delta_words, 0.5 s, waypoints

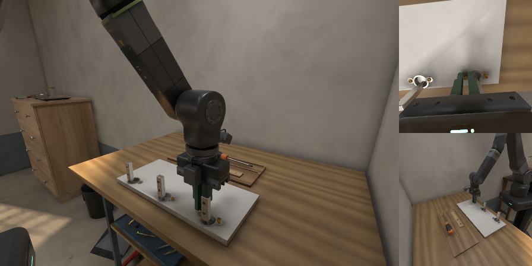R 4 282 359, 0 100 0, 80 0 -60, 11. Base. Camera 1120, 0 28 96, 100 1 0

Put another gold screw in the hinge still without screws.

R up 4 tipaway 0 open 7 B500500500
